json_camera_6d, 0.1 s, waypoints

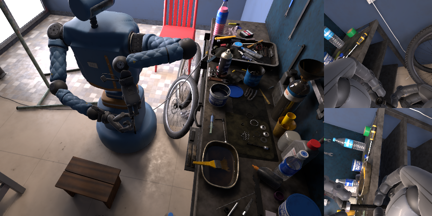R -134 58 989, 95 -32 -1, 31 93 -23, 0, tips 17 36 108, 24 52 109, 6 45 63, -14 43 56. L -142 17 941, 0 65 76, -45 -68 58, 12, tips 17 -32 123, 25 -61 124, 6 -59 125, -14 -43 56. Camera 876, 0 -65 -76
{"right": {"position": [-0.134, 0.058, 0.989], "rotation": [-0.085, -0.209, -0.974, 0.306, 0.925, -0.225], "gripper": 0.000, "thumb": [0.017, 0.036, 0.108], "index": [0.024, 0.052, 0.109], "middle": [0.006, 0.045, 0.063], "ring": [-0.014, 0.043, 0.056]}, "left": {"position": [-0.142, 0.017, 0.941], "rotation": [-0.891, 0.346, -0.295, -0.455, -0.677, 0.578], "gripper": 0.012, "thumb": [0.017, -0.032, 0.123], "index": [0.025, -0.061, 0.124], "middle": [0.006, -0.059, 0.125], "ring": [-0.014, -0.043, 0.056]}}

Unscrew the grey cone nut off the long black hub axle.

{"right": {"position": [-0.134, 0.058, 0.988], "rotation": [-0.080, -0.218, -0.973, 0.303, 0.924, -0.232], "gripper": 0.000, "thumb": [0.023, 0.051, 0.102], "index": [0.023, 0.033, 0.091], "middle": [0.006, 0.044, 0.063], "ring": [-0.013, 0.042, 0.056]}, "left": {"position": [-0.141, 0.017, 0.942], "rotation": [-0.982, 0.143, -0.123, -0.189, -0.749, 0.636], "gripper": 0.018, "thumb": [0.017, -0.028, 0.123], "index": [0.025, -0.065, 0.124], "middle": [0.006, -0.065, 0.125], "ring": [-0.013, -0.041, 0.058]}}
